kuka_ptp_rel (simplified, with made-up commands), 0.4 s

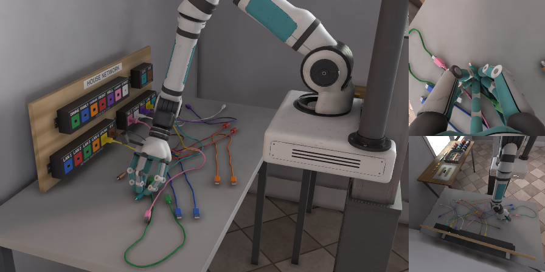R joints 1 48 117 74 36 27, 513 134 21, 7 57 -82, -11 -81 -57, 18, tips 0 -16 147, 17 -5 147, 10 13 146, -12 13 147, -17 -6 147. Torso joints 731. Base. Camera -9 1155 707, 29 -86 -41, -94 -33 3

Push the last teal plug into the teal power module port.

PTP_REL {A1 -2.41, A2 -0.61, A3 0.11, A4 3.05, A5 -1.19, A6 1.29}
GRIP(10.2)
SET_thumb({thumb_x 0.0, thumb_y -0.5, thumb_z -0.5})
SET_index({index_x -1.0, index_y -0.2, index_z -0.2})
SET_middle({middle_x -0.9, middle_y -0.6, middle_z 0.5})
SET_ring({ring_x 0.9, ring_y -0.4, ring_z 0.4})
SET_little({little_x 1.0, little_y -0.2, little_z -0.2})
